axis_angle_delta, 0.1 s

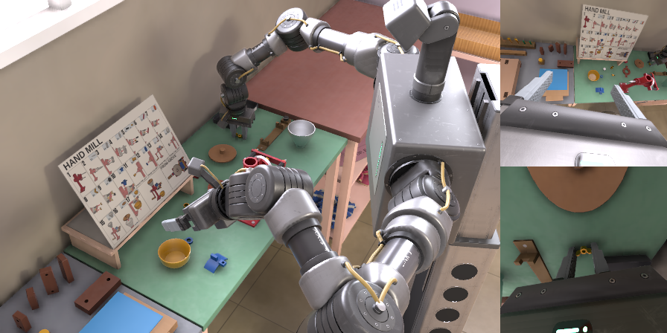R 513 -517 698, -5 -19 -98, 97 -23 0, 28. L 511 272 1116, 60 -45 -66, -60 -80 0, 110. Base. Camera 318 1047 1908, 8 -75 -65, -99 -10 0

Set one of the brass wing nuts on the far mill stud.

right position: 0.1 0.2 1.0; rotation: 0.33 0.91 0.25 0.1; gripper: 1.5
base: 0.0 0.0 0.0
